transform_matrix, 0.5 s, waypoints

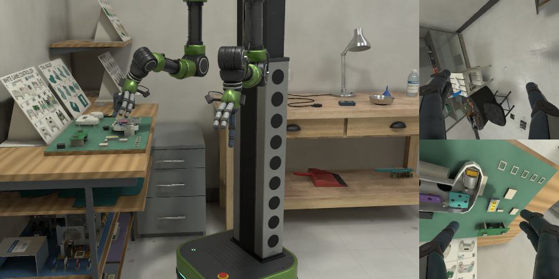R 488 -92 112, 48 16 -86, 2 98 19, 107, tips 0 -63 146, 12 61 147, -12 62 147. L 346 470 130, 43 40 -81, -60 -54 -59, 126, tips 0 75 145, 12 -74 147, -12 -74 147. Base. Camera 1059 1621 474, -48 -84 -26, -87 50 -1
right matrix: -0.879 0.022 0.477 0.488 0.111 0.981 0.160 -0.092 -0.464 0.193 -0.864 0.112; gripper: 0.107; thumb: 0.000 -0.063 0.146; index: 0.012 0.061 0.147; middle: -0.012 0.062 0.147
left matrix: 0.672 -0.602 0.431 0.346 -0.741 -0.539 0.402 0.470 -0.010 -0.589 -0.808 0.130; gripper: 0.126; thumb: 0.000 0.075 0.145; index: 0.012 -0.074 0.147; middle: -0.012 -0.074 0.147
base: 0.000 0.000 0.000

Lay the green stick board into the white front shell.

right matrix: -0.400 0.666 0.630 0.534 0.909 0.374 0.183 -0.088 -0.114 0.646 -0.755 0.118; gripper: 0.108; index: 0.012 0.062 0.147
left matrix: 0.672 -0.602 0.431 0.346 -0.741 -0.539 0.402 0.471 -0.010 -0.589 -0.808 0.130
